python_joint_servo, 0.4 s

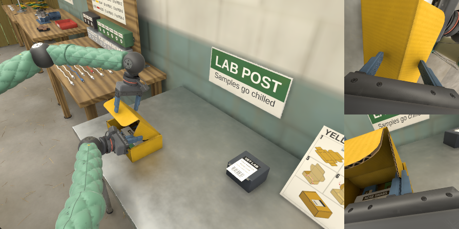R joints 97 28 -109 114 8 -70 105, 851 48 111, 95 20 -23, 19 -98 -4, 2. L joints 104 35 -95 83 116 -102 -26, 833 157 196, -29 -7 -96, -93 -22 30, 85. Torso joints 485. Base. Camera 697 -720 787, 30 75 -59, 93 -38 -1
right.servo_j([1.700, 0.492, -1.896, 1.988, 0.134, -1.230, 1.838])
right.gripper.move(0.002)
left.servo_j([1.810, 0.605, -1.657, 1.455, 2.021, -1.773, -0.453])
left.gripper.move(0.085)
torso.move(0.485)
base.move(0.000, 0.000, 0.000)

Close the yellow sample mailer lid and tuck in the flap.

right.servo_j([1.706, 0.490, -1.894, 1.985, 0.162, -1.228, 1.829])
right.gripper.move(0.000)
left.servo_j([1.838, 0.652, -1.685, 1.602, 1.816, -1.624, -0.394])
left.gripper.move(0.063)
